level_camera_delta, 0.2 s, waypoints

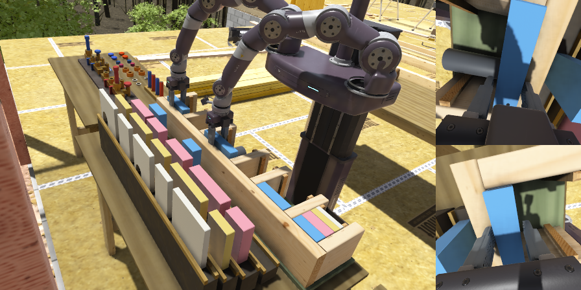R -124 668 1350, 0 100 0, 84 1 54, 48. L 65 670 1058, 0 100 -1, -83 0 -56, 48. Base. Camera 841, 5 55 83, 100 -10 0

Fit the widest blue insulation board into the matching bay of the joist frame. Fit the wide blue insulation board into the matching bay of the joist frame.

R506481492500500500500 L501498499
